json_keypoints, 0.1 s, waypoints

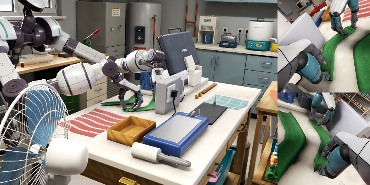R 852 -4 901, 1 1 -100, 71 71 2, 32, tips 21 30 153, 30 83 154, 6 81 154. L 906 206 911, 1 -1 -100, -64 77 -2, 24, tips 22 -35 154, 30 -78 155, 6 -81 154. Base. Camera 1573 -1302 1417, -44 85 -28, 88 47 4
{"right": {"points": [850.7, -5.9, 1020.8, 833.6, -22.7, 900.4, 870.2, 13.7, 901.2], "thumb": [21.2, 30.0, 153.1], "index": [29.6, 82.6, 154.2], "middle": [6.0, 81.4, 154.4]}, "left": {"points": [904.2, 207.9, 1030.8, 891.6, 223.2, 910.4, 919.7, 189.6, 911.2], "thumb": [21.6, -35.2, 153.5], "index": [30.1, -78.0, 155.2], "middle": [5.8, -80.8, 154.4]}, "base": [0.0, 0.0, 0.000]}

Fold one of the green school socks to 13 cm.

{"right": {"points": [854.8, -4.8, 1015.8, 840.0, -19.0, 895.5, 871.2, 12.1, 896.1], "thumb": [21.3, 33.2, 153.0], "index": [29.6, 78.7, 154.2], "middle": [6.0, 76.4, 154.4]}, "left": {"points": [908.5, 204.1, 1025.7, 898.3, 215.9, 905.5, 920.2, 189.5, 905.9], "thumb": [21.6, -40.2, 153.5], "index": [30.1, -71.0, 155.2], "middle": [5.8, -75.8, 154.4]}, "base": [0.0, -0.1, 0.000]}
